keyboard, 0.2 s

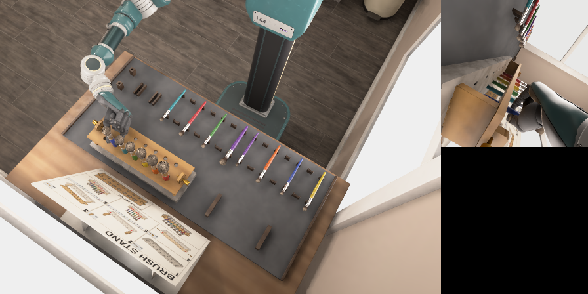R -266 962 409, -16 21 -96, 99 2 -16, 1, tips 15 36 125, 16 59 126, 7 44 66, -10 42 58, -21 41 53. Base. Camera 1083, 5 92 38, 100 -6 0

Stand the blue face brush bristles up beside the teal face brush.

> f3 x1
